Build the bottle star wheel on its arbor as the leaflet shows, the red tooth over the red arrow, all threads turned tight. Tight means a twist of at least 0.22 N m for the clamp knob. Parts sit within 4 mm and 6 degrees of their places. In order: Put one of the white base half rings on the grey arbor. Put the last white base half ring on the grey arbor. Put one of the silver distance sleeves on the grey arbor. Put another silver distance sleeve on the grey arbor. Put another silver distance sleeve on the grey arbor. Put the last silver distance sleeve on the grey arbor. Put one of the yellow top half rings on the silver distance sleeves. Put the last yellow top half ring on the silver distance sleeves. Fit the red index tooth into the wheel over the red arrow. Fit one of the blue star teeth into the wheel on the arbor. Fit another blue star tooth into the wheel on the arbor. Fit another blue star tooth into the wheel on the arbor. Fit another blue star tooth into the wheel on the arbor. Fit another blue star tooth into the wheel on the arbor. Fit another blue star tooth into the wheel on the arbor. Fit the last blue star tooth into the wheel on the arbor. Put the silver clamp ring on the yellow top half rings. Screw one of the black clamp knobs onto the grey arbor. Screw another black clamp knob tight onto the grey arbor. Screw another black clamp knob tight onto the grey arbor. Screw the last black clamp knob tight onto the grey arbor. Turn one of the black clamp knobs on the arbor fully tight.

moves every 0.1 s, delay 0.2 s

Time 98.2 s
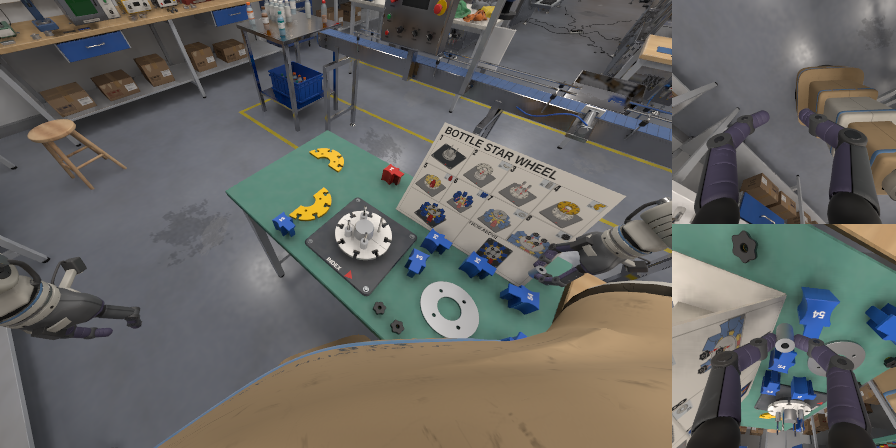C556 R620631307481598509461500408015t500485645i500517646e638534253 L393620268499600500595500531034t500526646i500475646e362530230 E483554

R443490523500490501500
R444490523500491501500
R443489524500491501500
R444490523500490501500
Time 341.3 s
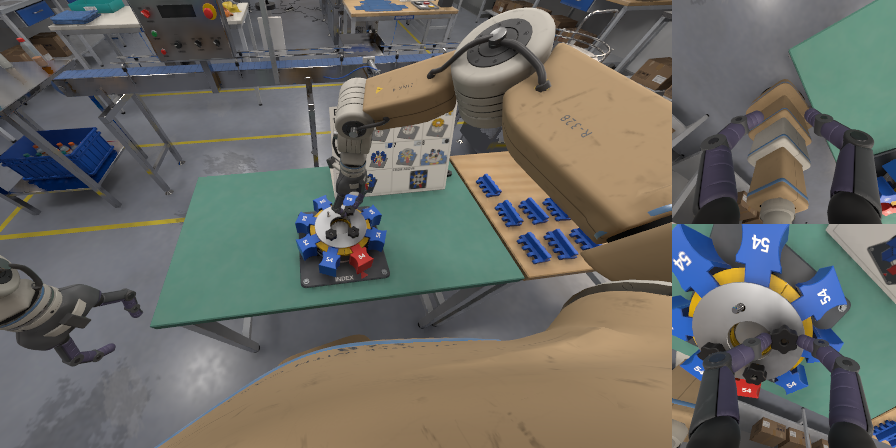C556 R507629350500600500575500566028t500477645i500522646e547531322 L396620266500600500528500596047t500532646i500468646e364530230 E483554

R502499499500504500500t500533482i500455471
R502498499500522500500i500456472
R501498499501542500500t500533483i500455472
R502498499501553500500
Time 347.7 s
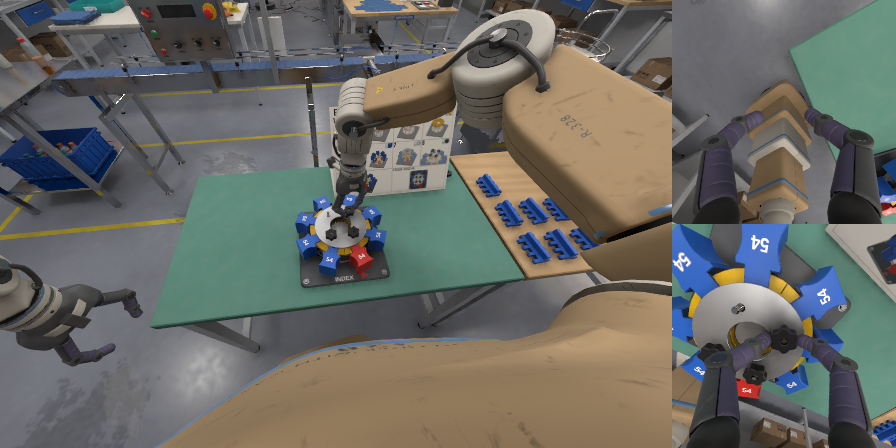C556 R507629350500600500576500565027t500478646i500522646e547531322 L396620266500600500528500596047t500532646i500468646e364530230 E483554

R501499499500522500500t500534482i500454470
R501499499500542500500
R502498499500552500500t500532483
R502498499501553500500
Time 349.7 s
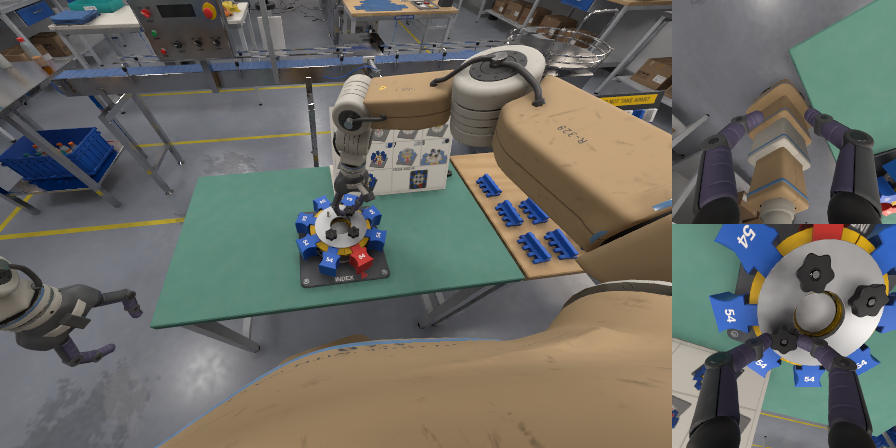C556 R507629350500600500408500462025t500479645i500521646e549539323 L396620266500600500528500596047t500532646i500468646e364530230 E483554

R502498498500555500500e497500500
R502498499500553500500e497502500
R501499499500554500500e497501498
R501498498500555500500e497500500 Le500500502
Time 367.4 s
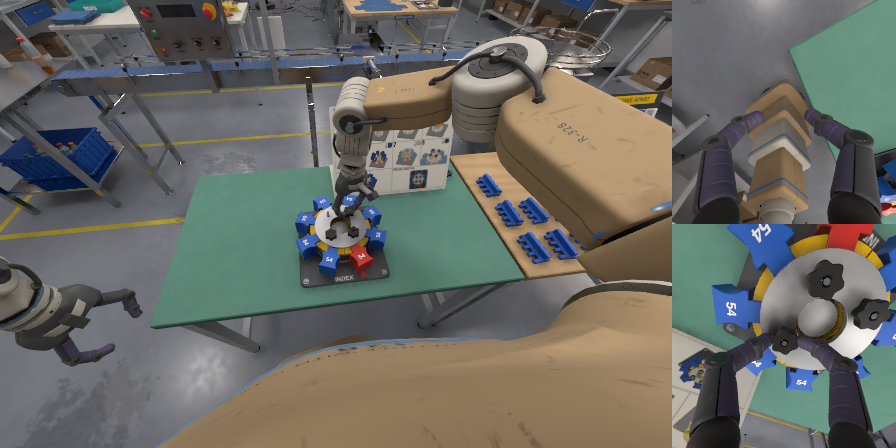C556 R507630350500600500418500442026t500479645i500521646e548537323 L396620266500600500528500596047t500532646i500468646e363529230 E483554

R501498499500516500500
R500497501500512501500
hold
R500498502501503500500
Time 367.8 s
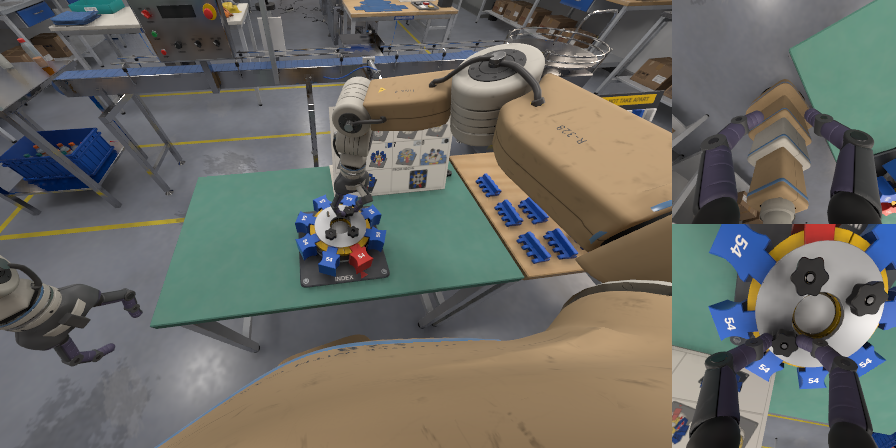C556 R507630350501600499408500461024t500480645i500521646e548538324 L396619267500600500528500596047t500532646i500468646e363530231 E483554

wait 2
Rt500525489i500464481
Rt500509497i500486496
Rt500499500i500501500
Rt500497500i500503500
R500498502t500496500i500504500
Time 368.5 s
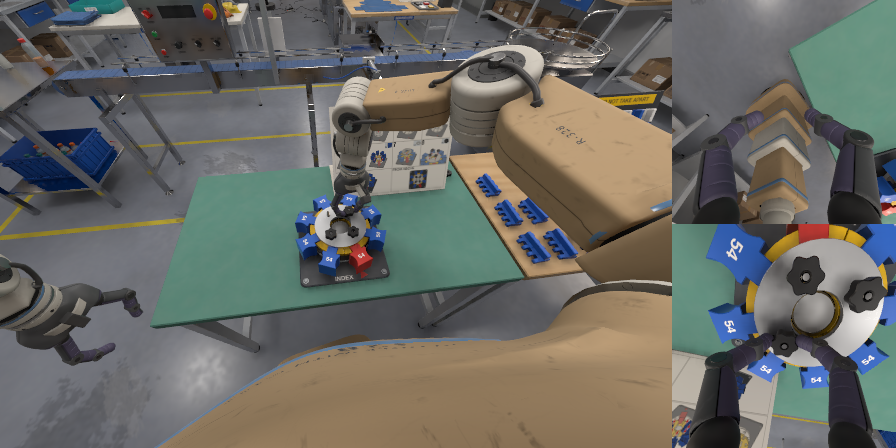C556 R507630350501600499407500464025t500480645i500521646e548539324 L396620267500600500528500596047t500532646i500468646e363530231 E483554

hold
hold
hold
R502499498500499500500
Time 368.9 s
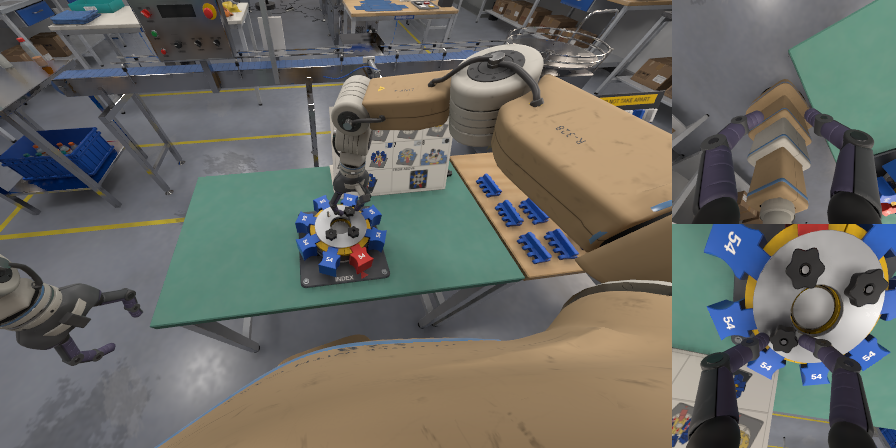C556 R507630350500600500406500465034t500475645i500525646e548538323 L396620267500600500528500596047t500532646i500468646e364529230 E483554

R502499499500494500500
R501498499500487500500t500499500i500501500
R501498499500475501500t500498500i500502500
R501499499500465501500
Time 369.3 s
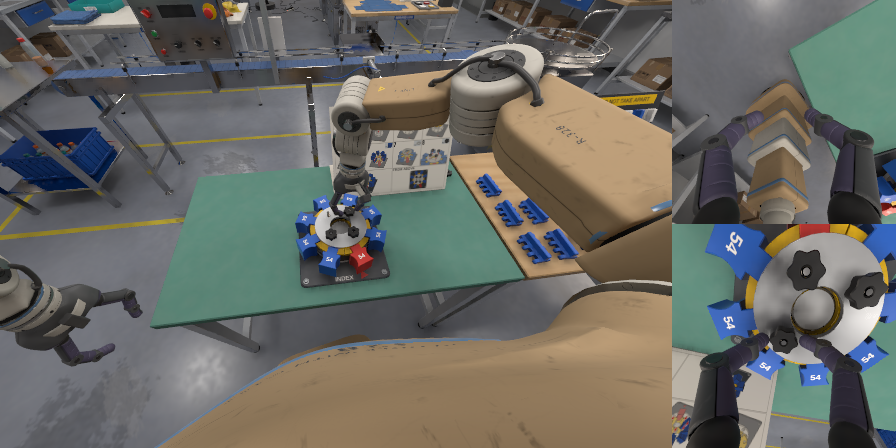C556 R507629350501600500409500459035t500474645i500526646e548538323 L396620266500600500528500596047t500532646i500468646e364529230 E483554

R502499499500459500500
R502499498500458500500
R501499498500458500500t500499500
R501499499500458500500t500499501
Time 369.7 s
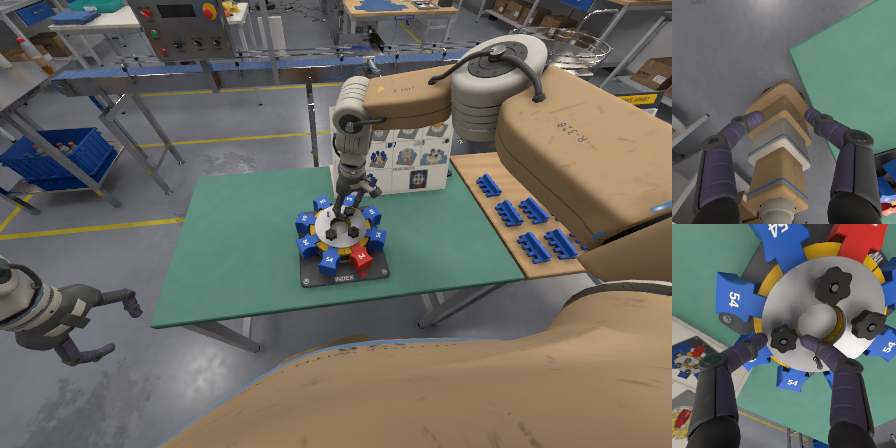C556 R507629350500600500436500423038t500473645i500527646e548536323 L396620266500600500528500596047t500532646i500468646e364529230 E483554

R502498499500458500500
R502498499500460500500t500505500i500495500
R502498499500474501500t500504500i500498500
R501499499501487501500t500509497i500486496
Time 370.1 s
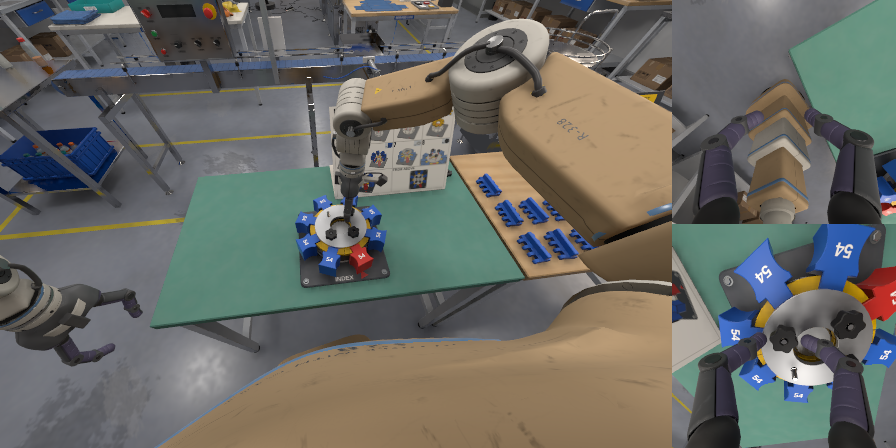C556 R507629350501600500494500400039t500471646i500528646e547533322 L396620266500600500528500596047t500532646i500468646e364529230 E483554

R502499499501495500500t500504500i500496500
Rt500499501i500501501
Rt500512497i500483495
Rt500525489i500465483
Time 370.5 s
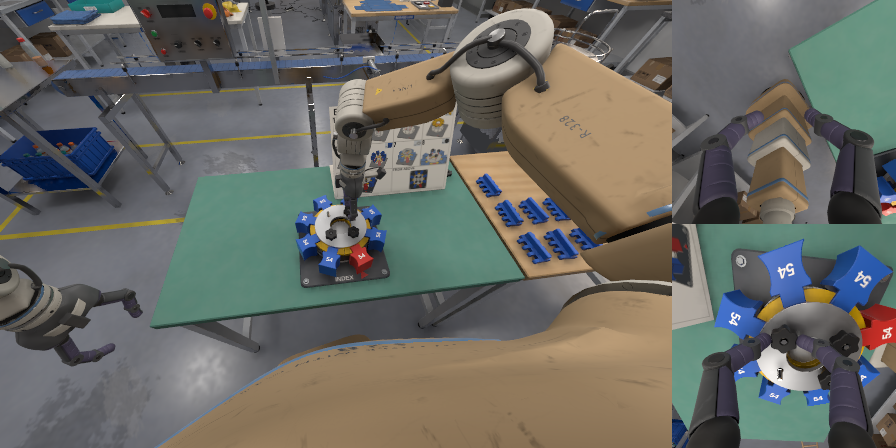C556 R507629350500600500520500402028t500477645i500522645e547531322 L396620266500600500528500596047t500532646i500468646e364529230 E483554

Rt500533482i500455471
Ri500456472
Rt500533483i500454472
Rt500532483
R501498498500501500500
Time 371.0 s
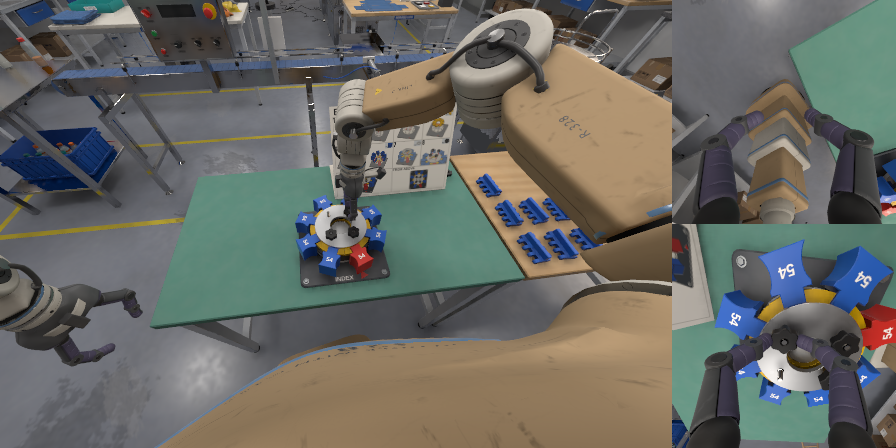C556 R507630350500600500520500402025t500480645i500521645e547531322 L396620266500600500528500596047t500532646i500468646e364529230 E483554

R501498499500505500500
R501498499500510500500
R501498499500514500500
R501498499500516500500
R502498499500514501500
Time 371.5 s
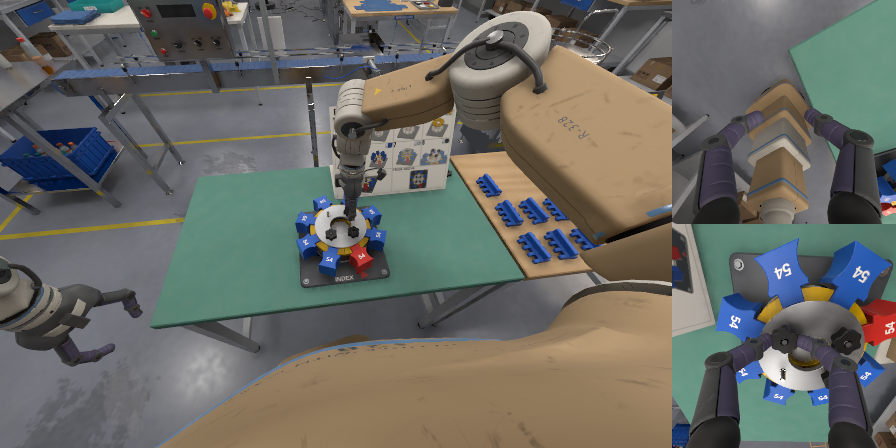C556 R507629350501600500512500401024t500480645i500521645e546532322 L396620266500600500528500596047t500532646i500468646e364529230 E483554

R502498499500510501500
R502498499500506500500
hold
hold
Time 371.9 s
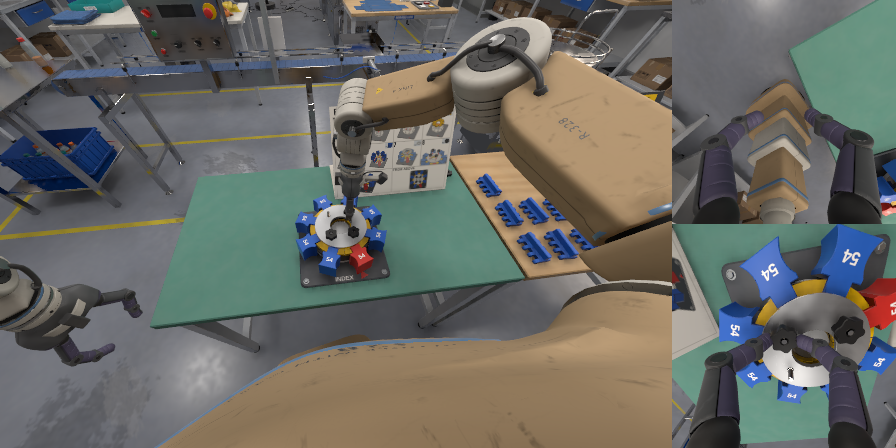C556 R507629350500600500494500400024t500480645i500521645e547533322 L396620266500600500528500596047t500532646i500468646e364529230 E483554

R501498499500507500500
R501498499500512500500
R501499499500512500500
R502499499501510500500
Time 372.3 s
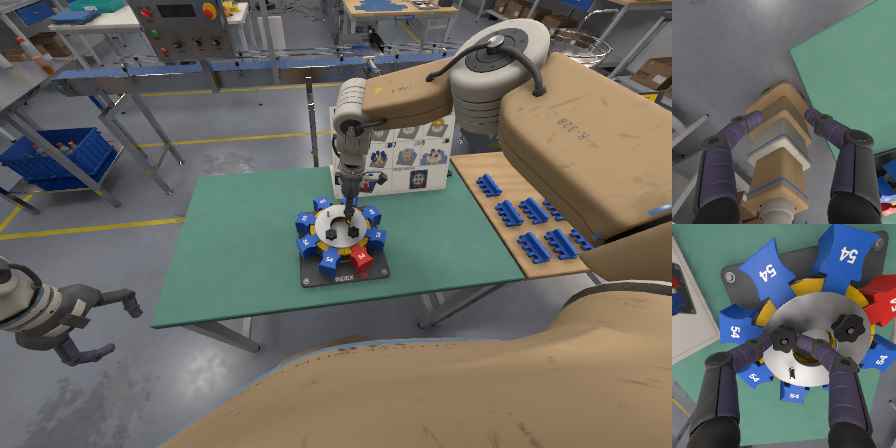C556 R507629350500600500490500401024t500480645i500521645e547533322 L396620266500600500528500596047t500532646i500468646e364529230 E483554

R502498499501507500500
hold
hold
Rt500525489i500463481
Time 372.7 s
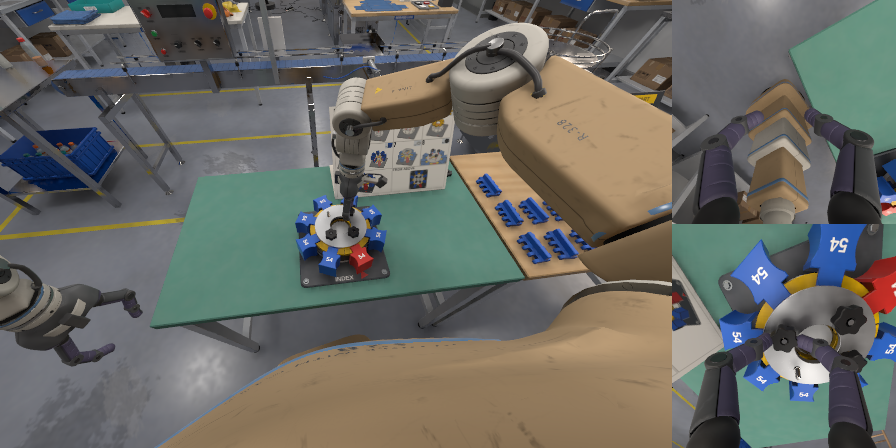C556 R507629350501600500478500402025t500480645i500521646e547534323 L396620266500600500528500596047t500532646i500468646e364529230 E483554

Rt500509497i500486496
R501499499t500499500i500501500
Rt500497500i500503500
Rt500496500i500504500
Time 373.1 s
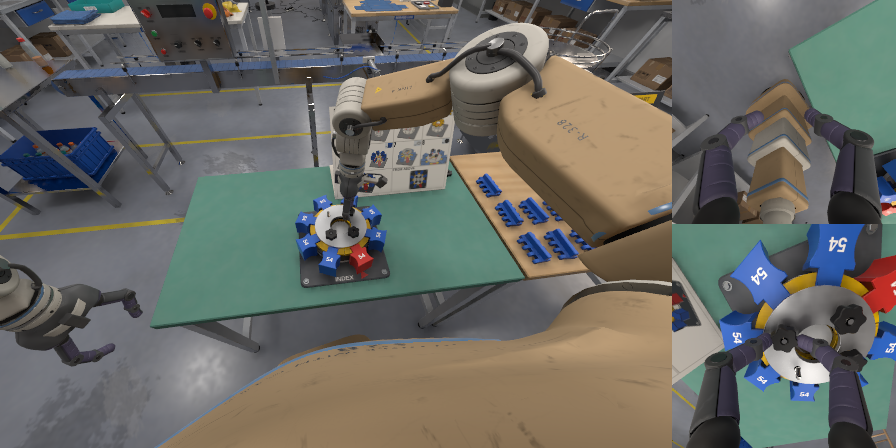C556 R507629350501600500477500403026t500479645i500522646e547534323 L396620266500600500528500596047t500532646i500468646e364529230 E483554

hold
hold
Rt500498500i500501500
R502497498t500498500i500501500
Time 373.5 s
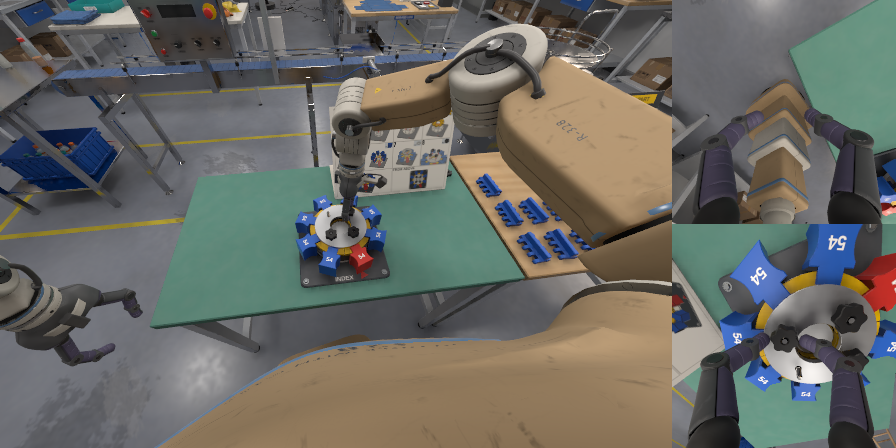C556 R507629351501600500476500403035t500475645i500526646e547534322 L396620266500600500528500596047t500532646i500468646e364529230 E483554

R502489498t500498500i500501500
R503482499i500501500
R507480498500497501500t500499501
R514481495500493501500t500498501i500502501
R530488491499485500500i500502500
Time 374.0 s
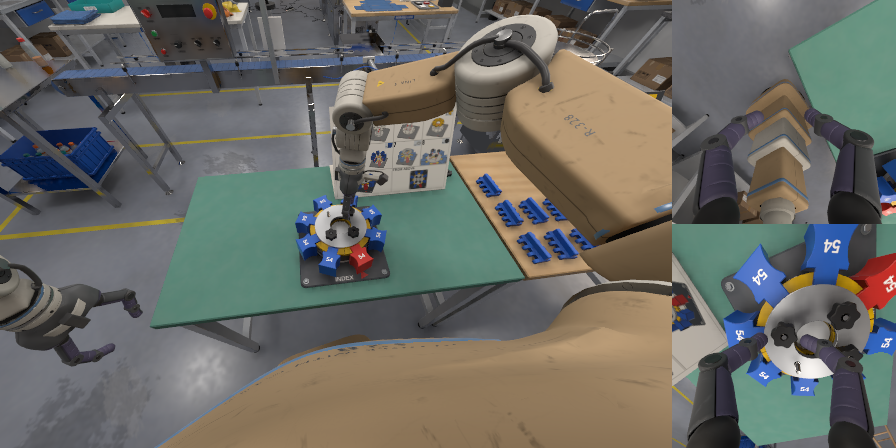C556 R507626350501600500476501403038t500473645i500527646e548532323 L396620266500600500528500596047t500532646i500468646e364529230 E483554

R545495488499477499500
R556498486500472500500
R559498485500470500500
R560498484499469500500
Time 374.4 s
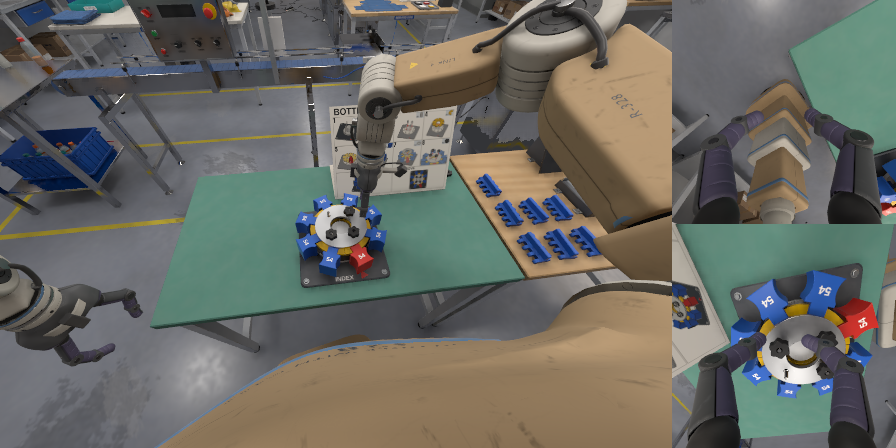C556 R519621348500600500498500400041t500471646i500529646e562526324 L396620266500600500528500596047t500532646i500468646e364529230 E483554

R559498484499470500500e554499487
R560498484499469499500e555504483
R560498484500469499500e553510479
R557498485500470499500e549508475
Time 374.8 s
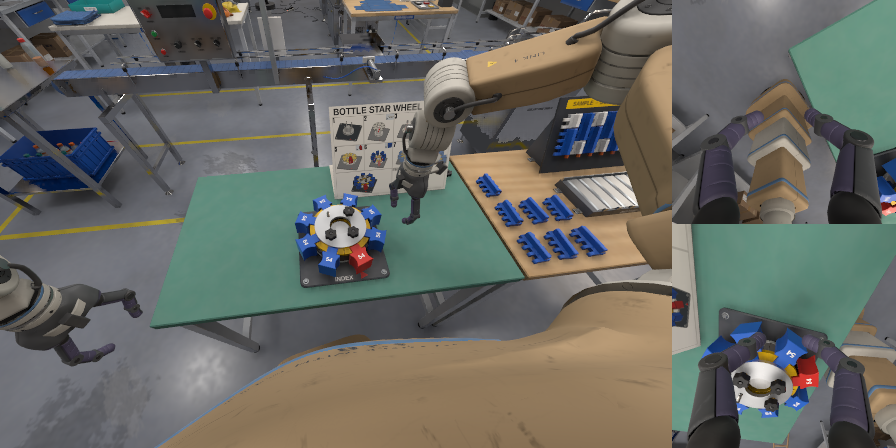C556 R544620342499600501541501409042t500471646i500529646e586523320 L396620266500600500528500596047t500532646i500468646e363530230 E483554

R556498485500471499500e544506472
R544498488499477499500e531503477
R530498491499484499500
R515498495500491499500
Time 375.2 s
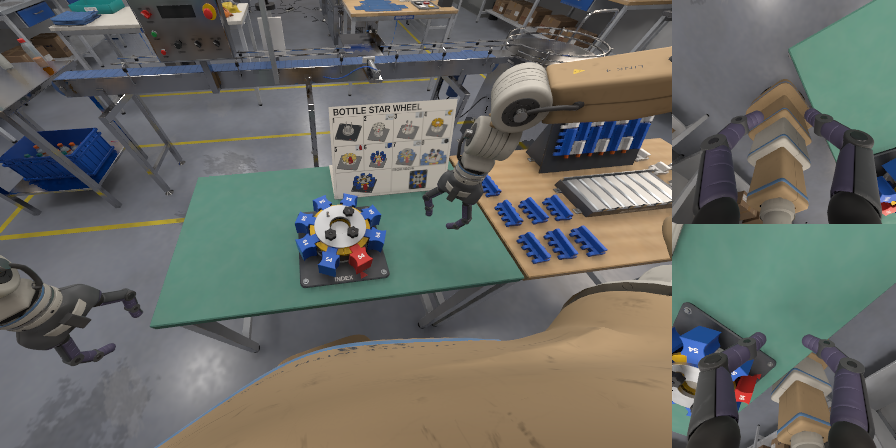C556 R568620336500600501577501436042t500471646i500529646e609526309 L396620267500600500528500596047t500532646i500468646e363530230 E483554

hold
hold
hold
hold
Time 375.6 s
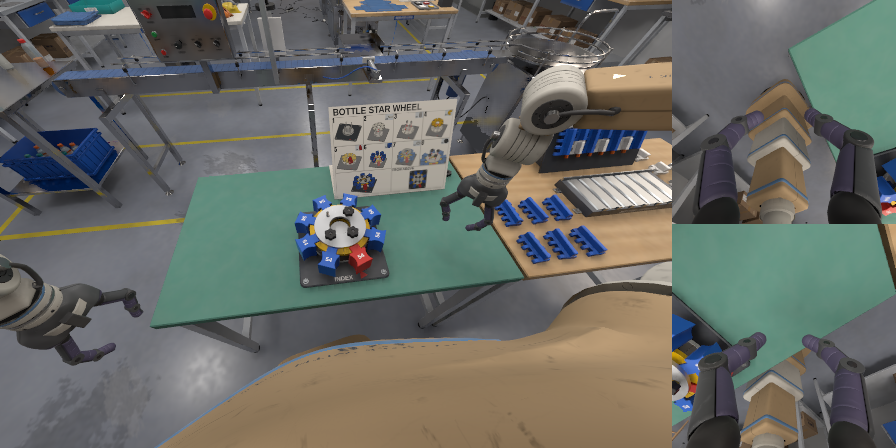C556 R577620334500600500586500449042t500471646i500529646e615527304 L396620267500600500528500596047t500532646i500468646e363530231 E483554

hold
R499499499
hold
R499499499
hold
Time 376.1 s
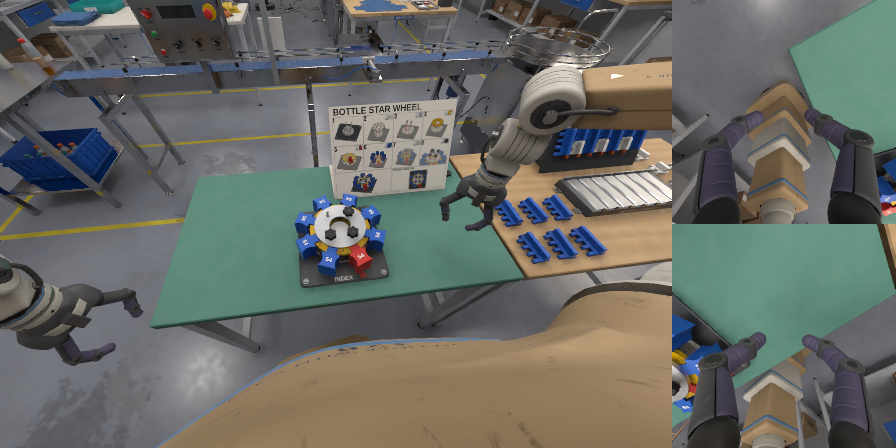C556 R576620334500600500586500449042t500471646i500529646e615527305 L396620267500600500528500596047t500532646i500468646e363530231 E483554

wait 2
B500498502
B499494511
B497488523
B496481536
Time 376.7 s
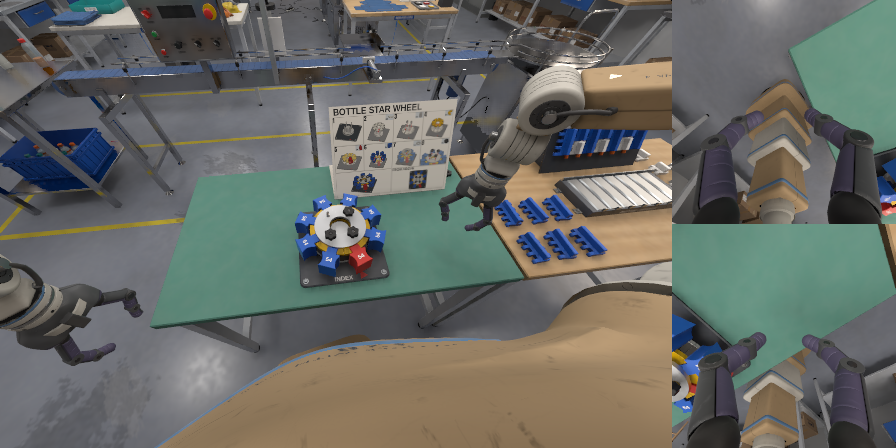C556 R576620334500600500586500449042t500471646i500529646e615527305 L396620267500600500528500596047t500532646i500468646e363530231 E483554

B496474547
B495469557
B494465564
B494462571
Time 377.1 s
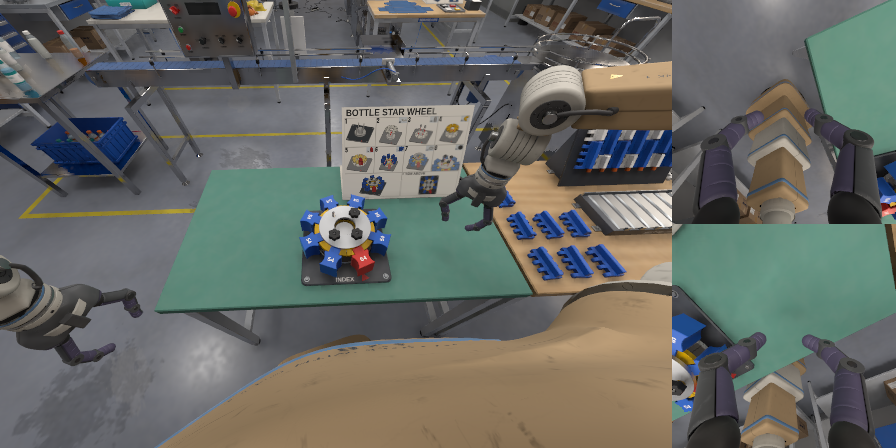C556 R577620334501600500586500449042t500471646i500529646e615527305 L396620267500600500528500596047t500532646i500468646e364530231 E483554

B494459575
B493458576
B493458577
B494459575
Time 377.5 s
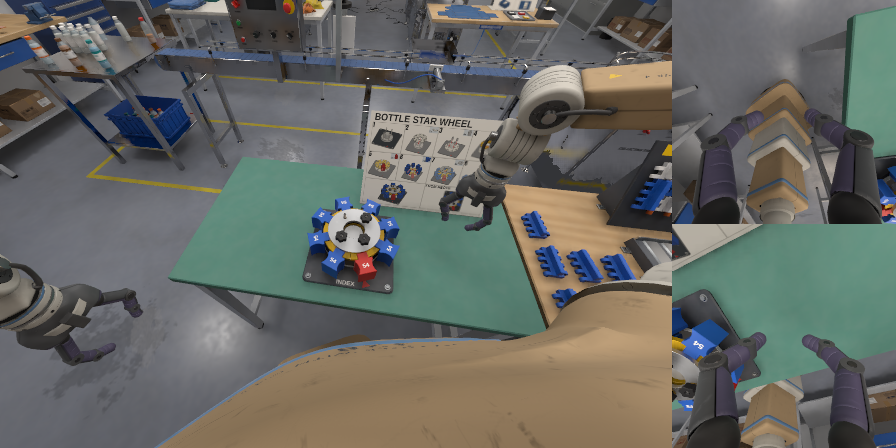C556 R576620334500600500586500449042t500471646i500529646e615527305 L396620267500600500528500596047t500532646i500468646e363530231 E483554

B494463569
B494466564
B495471554
R499498498 B496476544
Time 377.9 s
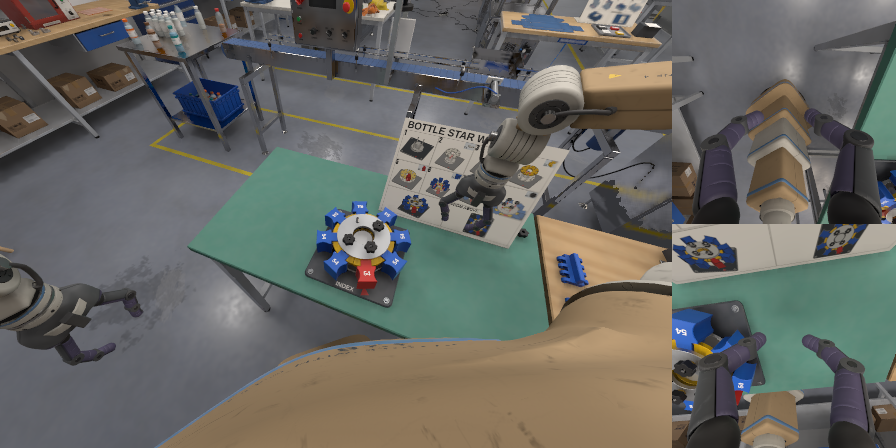C556 R576620334500600500586500449042t500471646i500529646e614527305 L395620267500600500528500596047t500532646i500468646e363530231 E483554

B497482533
B498488521
hold
hold
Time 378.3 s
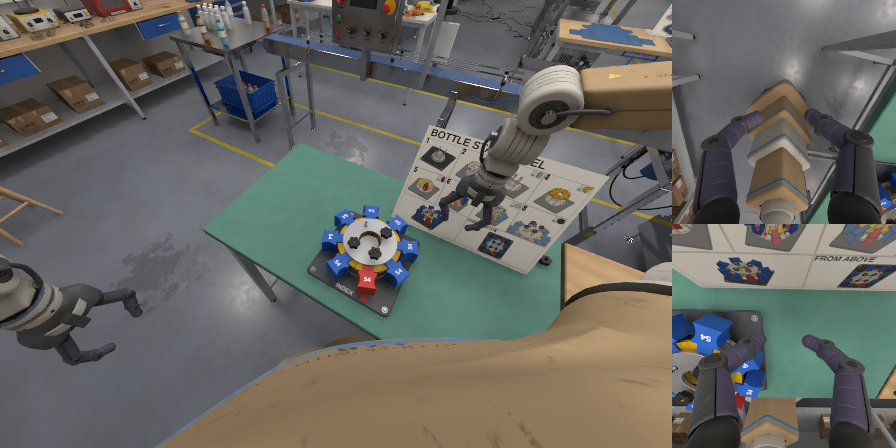C556 R576620334500600500586500449042t500471646i500529646e614527305 L395620267500600500528500596047t500532646i500468646e362530231 E483554

hold
hold
hold
R512502492499505501500
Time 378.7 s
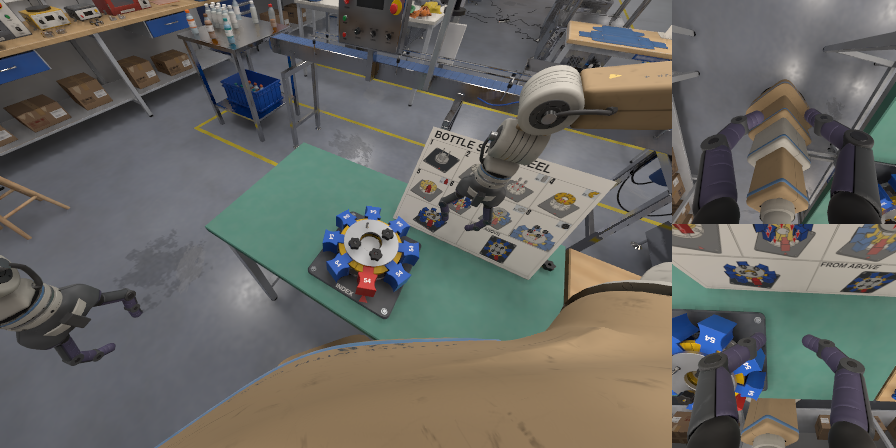C556 R576620334500600500586500449042t500471646i500529646e615527305 L396620267500600500528500596047t500532646i500468646e363530230 E483554

R526505484499510501500
R540508476499516501500
R548511471498520502500
R552512469497522503500
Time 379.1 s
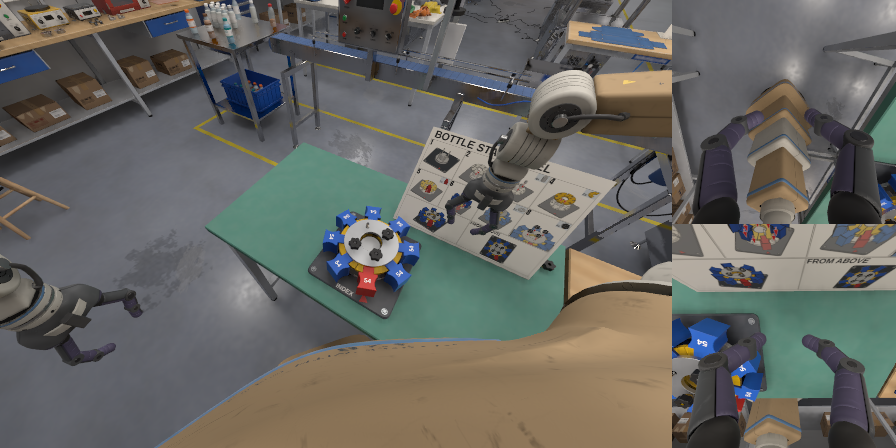C556 R582621331499600499582500443042t500471646i500529646e620529300 L396620267500600500528500596047t500532646i500468646e363530230 E483554

R553512468497522502500
R553512468498522502500e518518450 Le501500501
R553512468498522502500e513503454
R558512466498523502500e510493458
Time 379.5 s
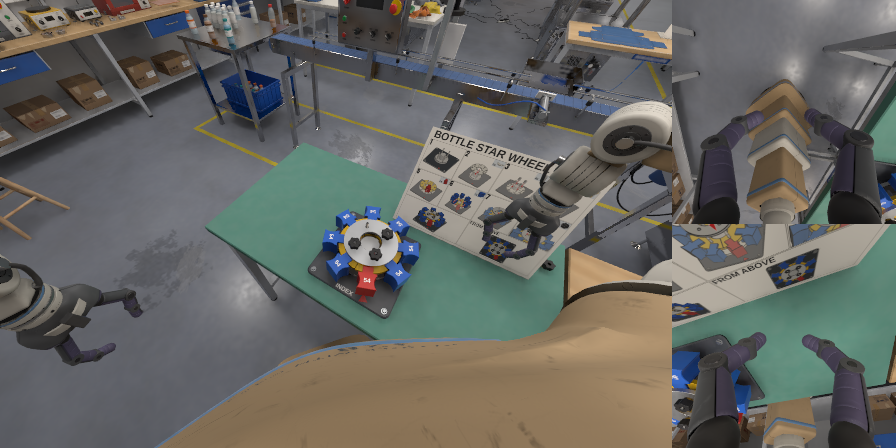C556 R603627319494600496560501420042t500471646i500529646e633542278 L396620267500600500528500596047t500532646i500468646e363530231 E483554

R556511468499522502500e506488465
R555511469499522502500e502489474
R553512473500524502500e501496481
R551515489500528503500e500504502
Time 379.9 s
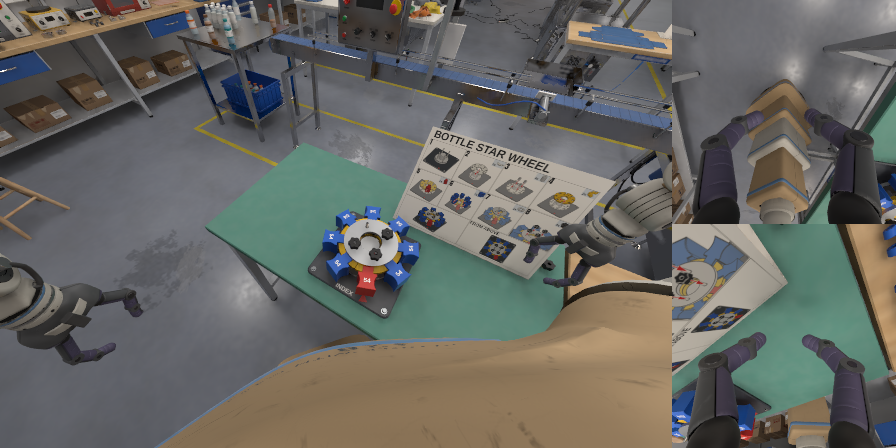C556 R627633306488599496530500405042t500471646i500529646e638541260 L395619267500600500528500596047t500532646i500468646e363530231 E483554

R547518509500531504500
R533516533501528504500
R518511548501523502500
R508507545501517501500
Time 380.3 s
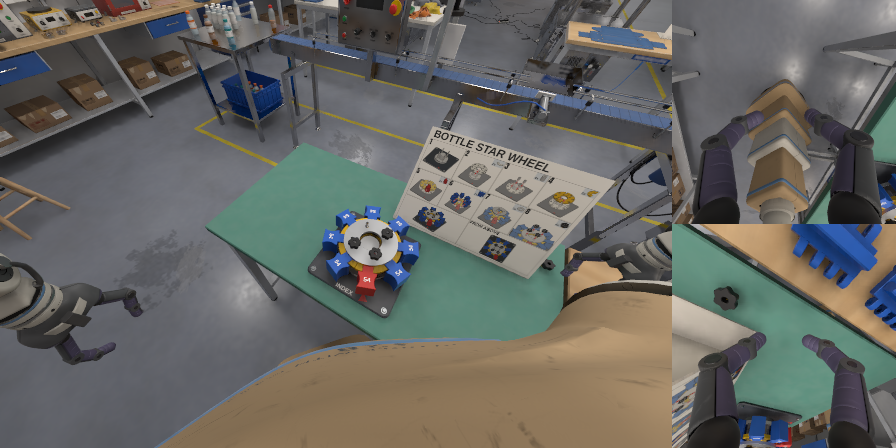C556 R649639302482598501489499401042t500471646i500529646e637541262 L395619267500600500528500596047t500532646i500468646e363530232 E483554

R503505532501512500500
R500502516501506500500
R499500505
hold
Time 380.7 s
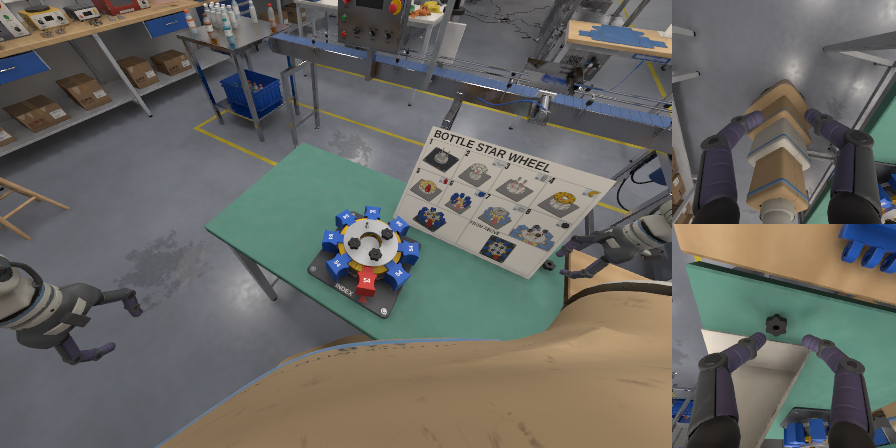C556 R655644319480598507463499407042t500471646i500529646e632544280 L395619267500600500528500596047t500532646i500468646e363530230 E483554

hold
hold
hold
R498498500
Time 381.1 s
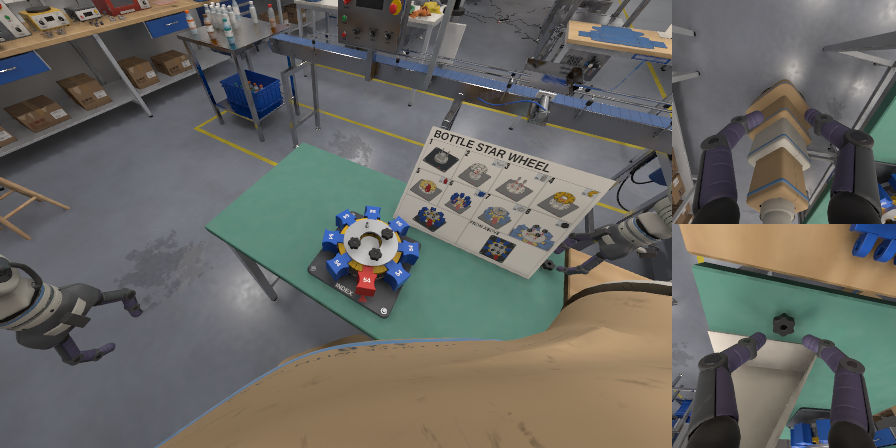C556 R655644321480598508462500408042t500471646i500529646e631545282 L395619267500600500528500596047t500532646i500468646e363530231 E483554

R497498500
hold
R499498499
hold
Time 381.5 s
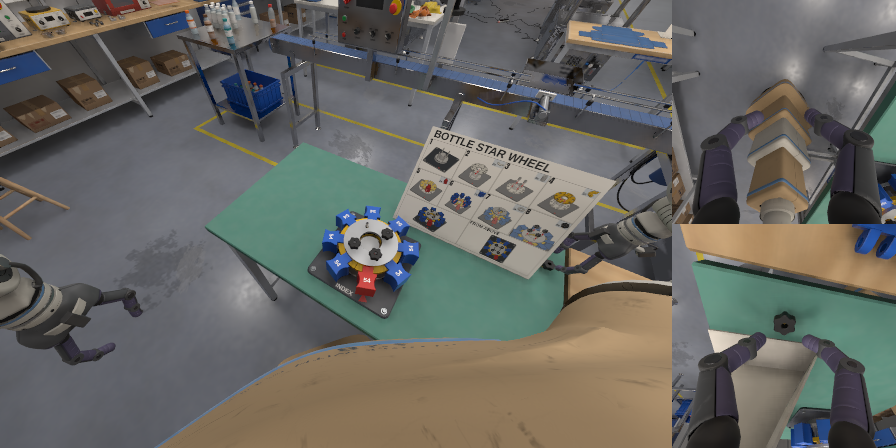C556 R654644321480598508462500408042t500471646i500529646e631545282 L395619267500600500528500596047t500532646i500468646e363530231 E483554

hold
R500507499
R499516499
R499518498
R499514498t500506500i500495500
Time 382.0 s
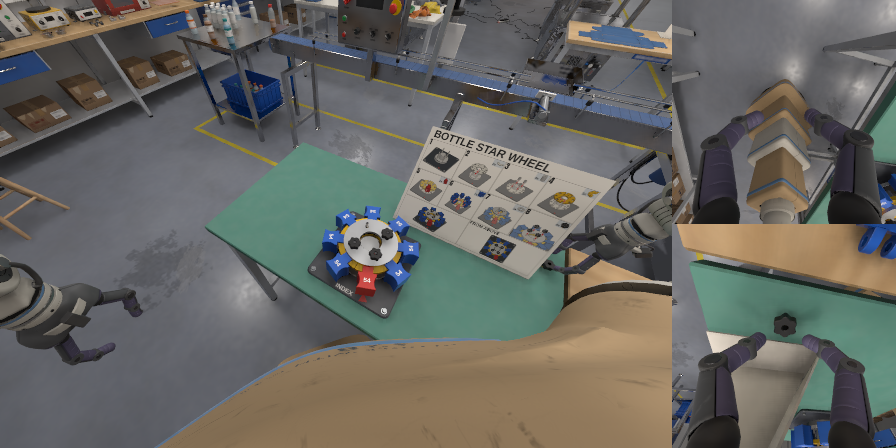C556 R654647321480598508462500407042t500471646i500529646e631545283 L395619267500600500528500596047t500532646i500468646e363530231 E483554

R499508499t500512500i500489500
R499503499i500489500
Rt500503499i500498500
Rt500508497i500488496
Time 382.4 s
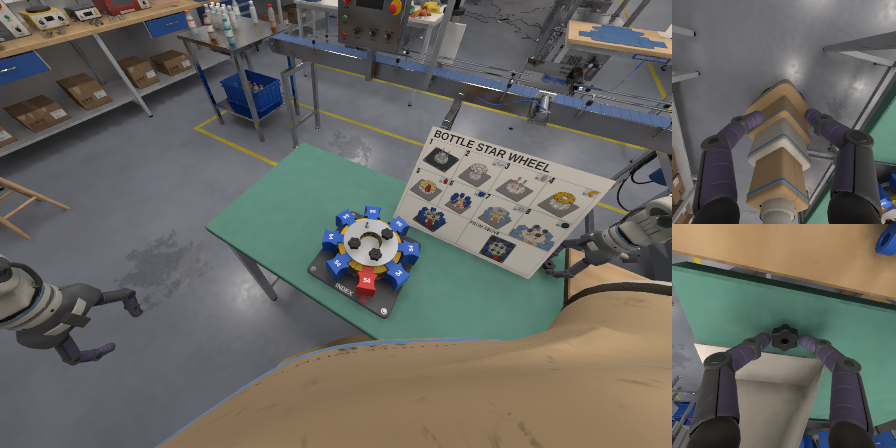C556 R654653321480598508462499407030t500478647i500524647e630548285 L395619267500600500528500596047t500532646i500468646e363530231 E483554

Rt500517493i500475490
Rt500524489i500466484
hold
Rt500518493i500474490
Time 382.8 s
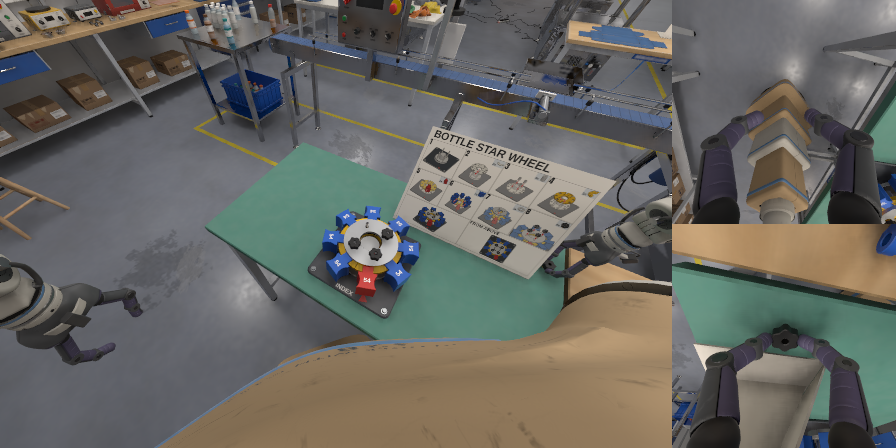C556 R654653321480598508462500408027t500479646i500523646e630548285 L395619267500600500528500596047t500532646i500468646e363530231 E483554

Rt500511497i500483495
Rt500510497i500484495
R500497499
R500490499
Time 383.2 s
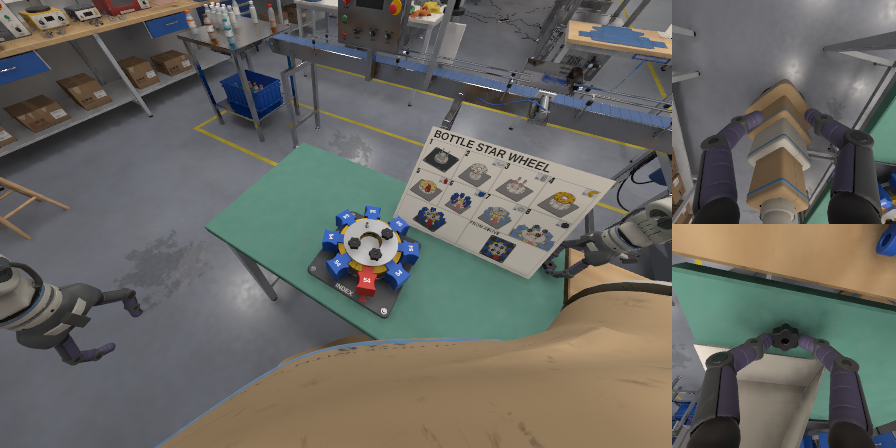C556 R654653321480598508462500408027t500479646i500523646e630548285 L395619267500600500528500596047t500532646i500468646e363530231 E483554

R498483495500498500500
R492484484500492500500
R486490472500484500500t500512496i500482494
R481495460500475500500t500515495i500478492e512489470
